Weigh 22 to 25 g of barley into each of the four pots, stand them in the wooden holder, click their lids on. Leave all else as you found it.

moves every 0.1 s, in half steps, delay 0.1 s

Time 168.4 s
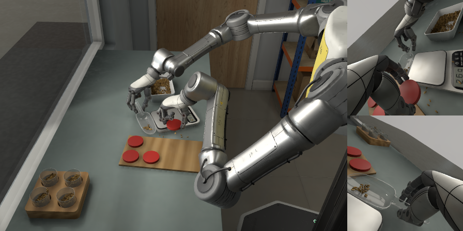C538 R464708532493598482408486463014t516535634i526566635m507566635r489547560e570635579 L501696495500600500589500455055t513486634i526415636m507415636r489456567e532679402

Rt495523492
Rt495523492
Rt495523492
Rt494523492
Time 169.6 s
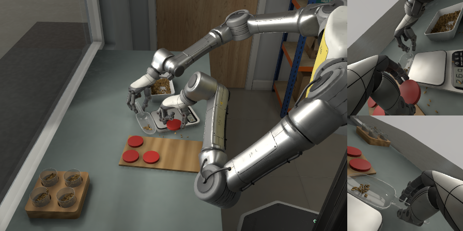C538 R464708532493598482408486463015t516535634i526566635m507566635r489547560e570635579 L501696495500600500589500455055t513486634i526415636m507415636r489456567e532679402

Rt494523492
Rt494523492
Rt494523492
Rt494523492
Rt494523492
Rt494523492
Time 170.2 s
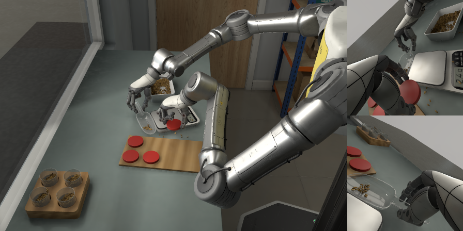C538 R464708532493598482408486463015t516535634i526566635m507566635r489547560e570635579 L501696495500600500589500455055t513486634i526415636m507415636r489456567e532679402

Rt494523492
Rt494523492
Rt494523492
Rt494523492
Rt494523492
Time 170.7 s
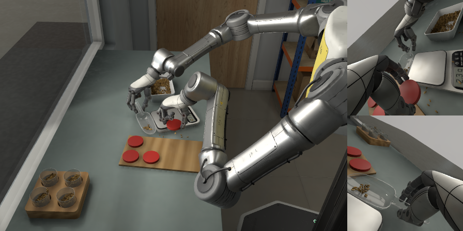C538 R464708532493598482408486463015t516535634i526566635m507566635r489547560e570635579 L501696495500600500589500455055t513486634i526415636m507415636r489456567e532679402

Rt494523492
Rt494523492
Rt494523492
Rt494523492
Rt494523492
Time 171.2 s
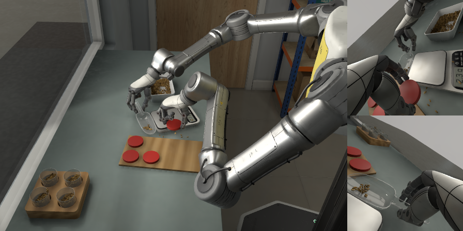C538 R464708532493598482408486463015t516535634i526566635m507566635r489547560e570635579 L501696495500600500589500455055t513486634i526415636m507415636r489456567e532679402

Rt494523492
Rt494523492
Rt494523492
Rt493523492
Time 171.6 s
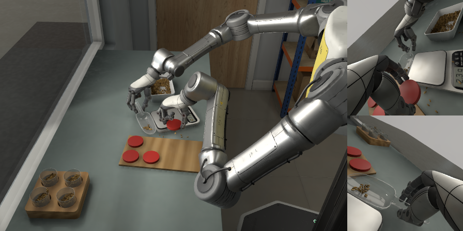C538 R464708532493598482408486463015t516535634i526566635m507566635r489547560e570635579 L501696495500600500589500455055t513486634i526415636m507415636r489456567e532679402

Rt493523492
Rt493523492
Rt493523492
Rt493523492
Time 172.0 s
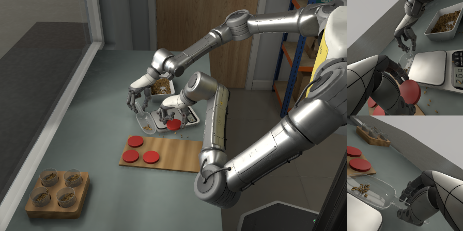C538 R464708532493598482408486463015t516535634i526566635m507566635r489547560e570635579 L501696495500600500589500455055t513486634i526415636m507415636r489456567e532679402

Rt493523492
Rt493523492
Rt493523491
Rt493523491
Rt493523492
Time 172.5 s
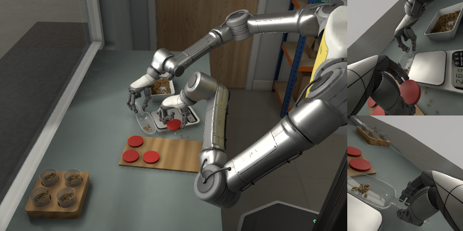C538 R464708532493598482408486463015t516535634i526566635m507566635r489547560e570635579 L501696495500600500589500455055t513486634i526415636m507415636r489456567e532679402

Rt493523492
Rt493522492
Rt493523492
Rt493523492
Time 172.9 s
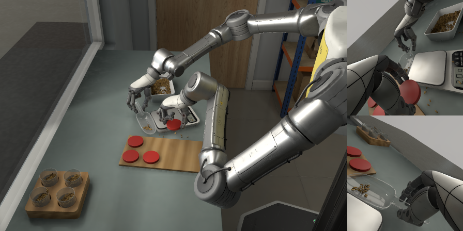C538 R464708532493598482408486463015t516535634i526566635m507566635r489547560e570635579 L501696495500600500589500455055t513486634i526415636m507415636r489456567e532679402

Rt493523492
Rt493523491
Rt493523491
Rt493523492
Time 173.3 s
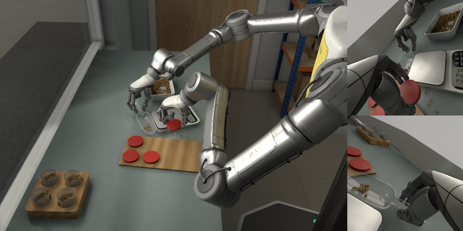C538 R464708532493598482408486463015t516535634i526566635m507566635r489547560e570635579 L501696495500600500589500455055t513486634i526415636m507415636r489456567e532679402

Rt493523492
Rt493523492
Rt493523492
Rt493523492
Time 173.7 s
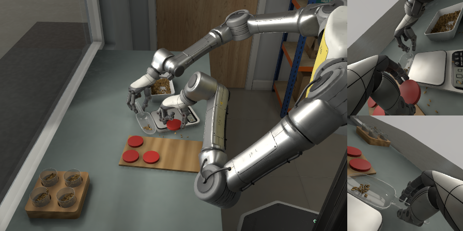C538 R464708532493598482408486463015t516535634i526566635m507566635r489547560e570635579 L501696495500600500589500455055t513486634i526415636m507415636r489456567e532679402

Rt493523491
Rt493523491
Rt493523492
Rt493523492
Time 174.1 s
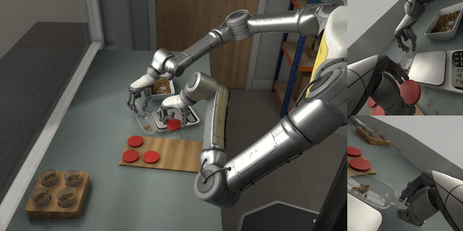C538 R464708532493598482408486463014t516535634i526566635m507566635r489547560e570635579 L501696495500600500589500455055t513486634i526415636m507415636r489456567e532679402

Rt493523492
Rt493523492
Rt493523491
Rt493523491
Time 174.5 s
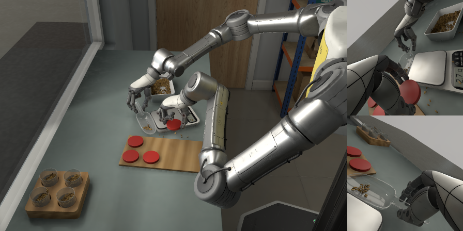C538 R464708532493598482408486463015t516535634i526566635m507566635r489547560e570635579 L501696495500600500589500455055t513486634i526415636m507415636r489456567e532679402

Rt493523492
Rt493523492
Rt493523492
Rt493523492
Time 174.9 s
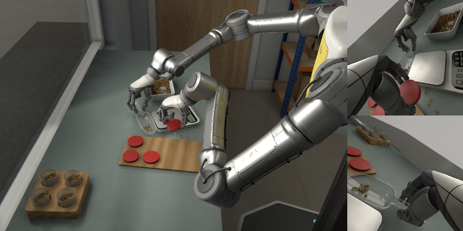C538 R464708532493598482408486463015t516535634i526566635m507566635r489547560e570635579 L501696495500600500589500455055t513486634i526415636m507415636r489456567e532679402

Rt493523491
Rt493523491
Rt493523492
Rt493523492
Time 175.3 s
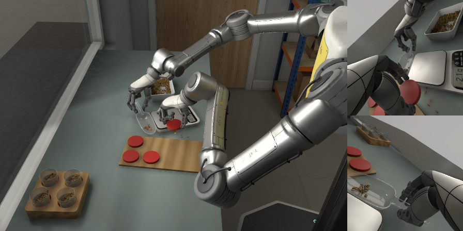C538 R464708532493598482408486463014t516535634i526566635m507566635r489547560e570635579 L501696495500600500589500455055t513486634i526415636m507415636r489456567e532679402

Rt493523492
Rt493523492
Rt493523491
Rt493523491i499489496
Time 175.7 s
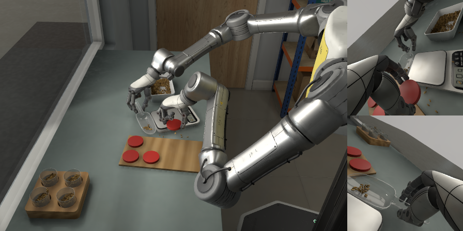C538 R464708532493598482408486463015t516535634i526566635m507566635r489547560e570635579 L501696495500600500589500455055t513486634i526415636m507415636r489456567e532679402

Rt493523492
Rt493523492
Rt493523492
Rt493523492
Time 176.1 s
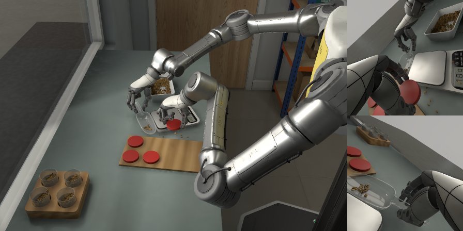C538 R464708532493598482408486463014t516535634i527566635m507566635r489547560e570635579 L501696495500600500589500455055t513486634i526415636m507415636r489456567e532679402

Rt493523492
Rt493523492
Rt493523491
R503496499t493523491
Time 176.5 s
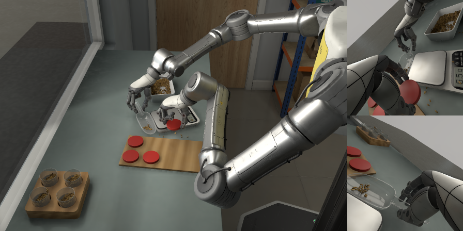C538 R464708532493598482408486463014t516535634i527566635m507566635r489547560e570635579 L501696495500600500589500455055t513486634i526415636m507415636r489456567e532679402

R501482498t493523491 L503500499500496500500
R500466500t493523492e492476503 L504502500500494500500
R510460513501504496500t493523492 L506502502501492498500
R526464532502508494500t493523492 L506502502501490498500
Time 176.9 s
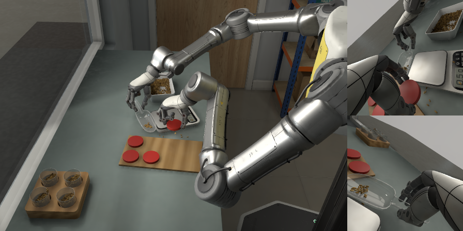C538 R464706532493598482408486463014t516535634i527566635m507566635r489547560e570632580 L501697495500600500590500457055t513486634i526415636m507415636r489456567e532679402

R545468554500510494500t493523492 L507504503499486497500
R559474573501512492500t493523492 L507504503499484497500
R567476580501514492500t493523492 L507506503499484497500
R569478581500514489500t493523492e557464551 L507506503499484497500
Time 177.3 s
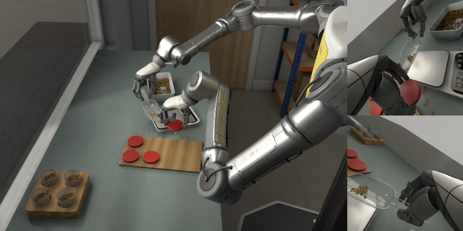C538 R471698541495598483406490468015t516535634i527566635m507566635r489547560e579627589 L502698496502600500594498465055t513486634i526415636m507415636r489456567e534681406

R572478578500514489500t493523492 L507506503499482497500
R577478571500514489500t493523492 L506506502499482497500
R590484555501516492500t493523492 L506506502499484497500
R602490536500516494500t493523492 L507506503499484497500
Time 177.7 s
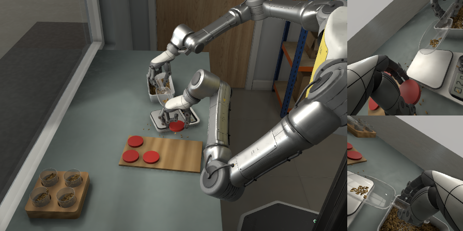C538 R488693561500599484402497480015t516535634i527566635m507566635r489547560e594620600 L503700497505600500598495479055t513486634i526415636m507415636r489456567e537683411

R607500512500514496500t493523492 L508506501499484497500
R611506492500514496500t493523491 L506506500499484497500e506500517
R611510481499514497500t493523491 L504506500499482497500e500496515
R610512477499512497500t493523492 L506506502501484496500e497494514
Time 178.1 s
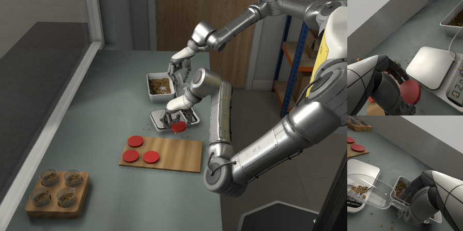C538 R510693565501599485400500492014t516535634i527566635m507566635r489547560e614619608 L505701498507600500599493491055t513486634i526415636m507415636r489456567e539684415

R611512475498512499500t493523492 L506504502501486498500e494494510
R611510475498512499500t493523492 L504504500499488497500e492492510
R609512474499512497500t493523492 L504502500499490497500
R607514469501514498500t493523492 L504502500
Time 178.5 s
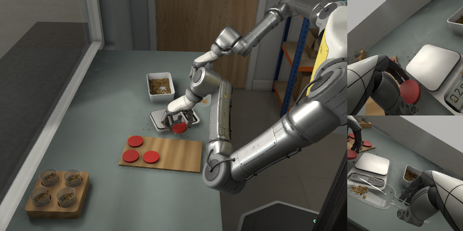C538 R534695561499599484400500502014t516535634i527566635m507566635r489547560e634621610 L506703498510600501600490502055t513486634i526415636m507415636r489456567e538683417

R596524452500514500500t493523491i497489496 L503500499500498500500
R578532432498512499500t493523491
R546540415499508497500t493523491e499580480
R517546403499506497500t493523492e468602472
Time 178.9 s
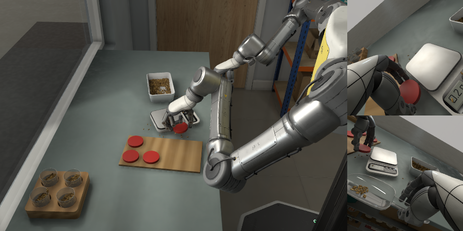C538 R554700551498599484401500512014t516535634i526566635m507566635r489547560e648627609 L506703499510599501599490505055t513486634i526415636m507415636r489456567e539683418

R502544408501504498500t493522492i498488496e459604467
R498538424500504500500t493523492e465590464
R497534447t493523492
R498534467t493523492
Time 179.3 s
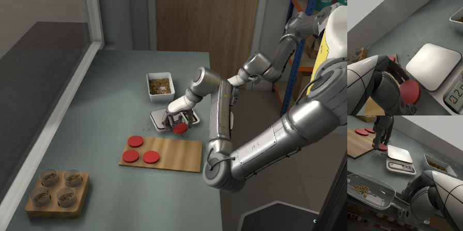C538 R556709533498599484401500517014t516535634i526566635m507566635r489547560e642649602 L506703499510599501599490505055t513486634i526415636m507415636r489456567e539683418

R497530480t493523492
R497526486t493523492
R499516491t493523492
Rt493523492
